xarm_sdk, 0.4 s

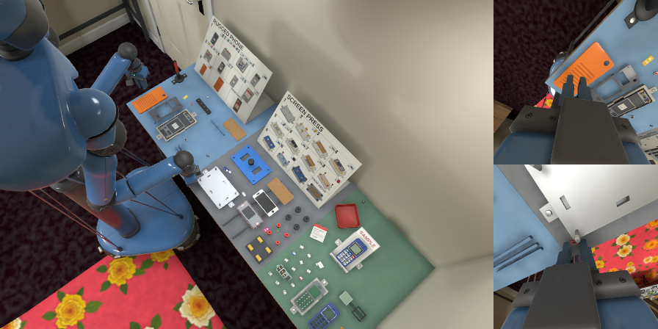R 283 -244 16, -1 0 -100, -32 -95 0, 20. L 366 275 90, 0 0 -100, 57 -82 0, 12. Base. Camera 147 -804 1407, 25 32 -92, 79 -61 0
right.set_servo_cartesian([283.2, -243.7, 16.3, 179.7, 0.2, -18.4])
right.set_gripper_position(180)
left.set_servo_cartesian([365.9, 274.8, 90.2, 179.9, 0.0, 34.9])
left.set_gripper_position(105)
base.move(0.0, 0.0, 0.0)

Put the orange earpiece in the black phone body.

right.set_servo_cartesian([283.3, -243.6, 10.7, 179.8, 0.2, -18.4])
base.move(0.0, -0.1, 0.0)
